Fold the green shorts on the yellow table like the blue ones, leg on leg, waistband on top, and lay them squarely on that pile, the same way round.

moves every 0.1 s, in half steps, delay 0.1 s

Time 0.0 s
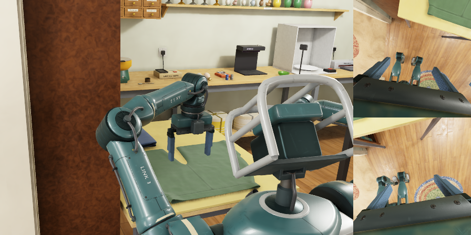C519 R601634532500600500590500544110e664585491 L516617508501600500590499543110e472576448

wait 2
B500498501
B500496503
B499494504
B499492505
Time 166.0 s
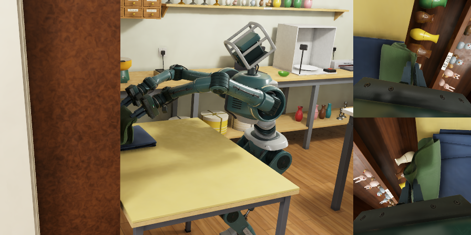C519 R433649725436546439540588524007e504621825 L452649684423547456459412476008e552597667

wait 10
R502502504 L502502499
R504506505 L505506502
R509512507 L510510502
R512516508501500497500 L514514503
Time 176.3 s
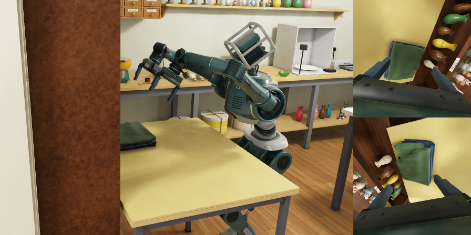C519 R461623743465583456573553542109e510603832 L485622695454585473427447458109e566581660

hold
hold
hold
hold
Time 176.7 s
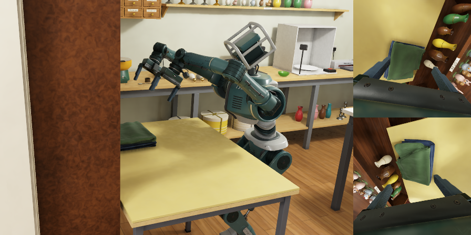C519 R461623743465583456573553542109e510603832 L485622695454585473427447458109e566581660

done
